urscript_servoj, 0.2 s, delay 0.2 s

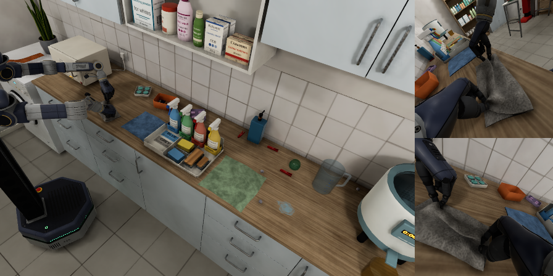R joints 18 87 -120 85 44 -38 97, 555 1 24, -2 24 -97, 99 11 1, 0, tips 12 39 124, 16 54 125, 7 45 63, -10 43 56, -22 42 51. L joints 30 68 -75 39 104 -77 -74, 589 183 25, -13 -4 -99, -21 98 -1, 0, tips 16 -47 124, 15 -63 125, 7 -45 63, -10 -43 56, -22 -42 51. Torso joints 636. Base. Camera 334 -1471 1197, 41 58 -70, 85 -52 7
servoj([0.3204, 1.5270, -2.1004, 1.4754, 0.7724, -0.6571, 1.6982]) # right
rq_move(255) # right
set_thumb([0.012, 0.039, 0.124]) # right
set_index([0.016, 0.054, 0.125]) # right
set_middle([0.007, 0.045, 0.063]) # right
set_ring([-0.010, 0.043, 0.056]) # right
set_little([-0.022, 0.042, 0.051]) # right
servoj([0.5242, 1.1937, -1.3155, 0.6864, 1.8136, -1.3501, -1.2931]) # left
rq_move(255) # left
set_thumb([0.016, -0.047, 0.124]) # left
set_index([0.015, -0.063, 0.125]) # left
set_middle([0.007, -0.045, 0.063]) # left
set_ring([-0.010, -0.043, 0.056]) # left
set_little([-0.022, -0.042, 0.051]) # left
set_torso([0.636])
set_base([0.000, 0.000, 0.0000])

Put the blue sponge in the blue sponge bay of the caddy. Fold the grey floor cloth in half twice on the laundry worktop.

servoj([0.3200, 1.5244, -2.1009, 1.4719, 0.7698, -0.6551, 1.6977]) # right
set_thumb([0.016, 0.053, 0.119]) # right
set_index([0.019, 0.041, 0.120]) # right
set_middle([0.007, 0.044, 0.063]) # right
set_ring([-0.011, 0.042, 0.056]) # right
set_little([-0.021, 0.041, 0.051]) # right
servoj([0.5191, 1.1938, -1.3139, 0.6748, 1.8139, -1.3501, -1.2994]) # left
rq_move(254) # left
set_thumb([0.016, -0.059, 0.120]) # left
set_index([0.017, -0.050, 0.122]) # left
set_little([-0.021, -0.042, 0.051]) # left
set_base([0.000, 0.000, 0.0001])
